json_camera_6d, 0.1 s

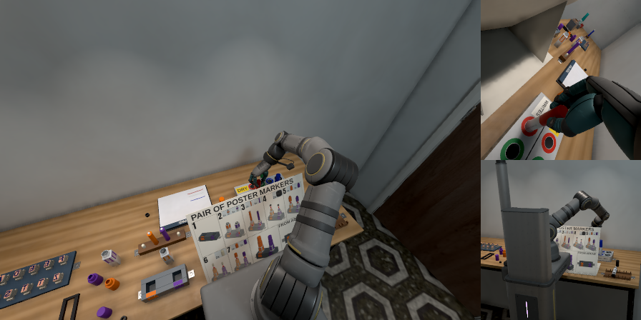R 79 101 804, 1 74 68, -93 26 -27, 12, tips 12 25 104, 21 48 106, 5 51 105. Base. Camera 763, 0 -72 -69
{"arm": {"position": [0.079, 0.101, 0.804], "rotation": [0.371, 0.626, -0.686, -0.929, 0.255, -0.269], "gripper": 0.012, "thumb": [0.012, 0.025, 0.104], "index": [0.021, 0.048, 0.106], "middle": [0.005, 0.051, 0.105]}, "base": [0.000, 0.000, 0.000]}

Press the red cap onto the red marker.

{"arm": {"position": [0.080, 0.103, 0.806], "rotation": [0.371, 0.624, -0.688, -0.929, 0.256, -0.268], "gripper": 0.000, "thumb": [0.015, 0.042, 0.098], "index": [0.019, 0.041, 0.103], "middle": [0.005, 0.042, 0.101]}, "base": [0.000, 0.000, 0.000]}
